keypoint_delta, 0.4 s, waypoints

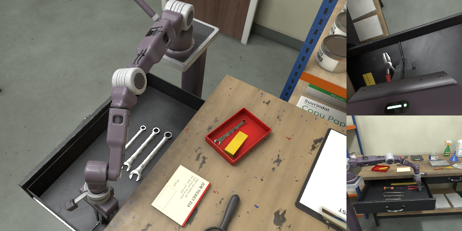R -223 948 299, -11 98 -14, -79 0 61, 6. Camera 972, 0 80 59, 100 0 0

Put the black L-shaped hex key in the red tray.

R533347516496501504505501496
